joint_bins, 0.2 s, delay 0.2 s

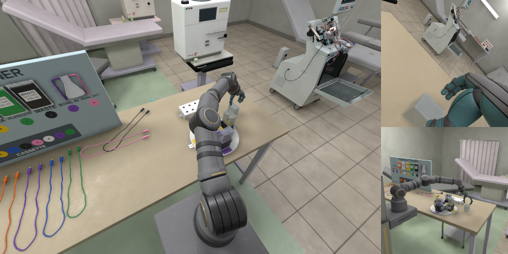R joints 12 73 -67 50 39 55 40, 506 -435 90, 0 0 -100, 1 -100 0, 49, tips 13 9 104, 18 70 105, 4 70 105. Torso joints 551. Base. Camera 9 122 672, 58 -30 -76, -46 -89 0

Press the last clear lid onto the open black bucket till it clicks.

127 135 124 129 136 125 127 144 128 130 128 128 126 128 128 127 128 129 128 128 128
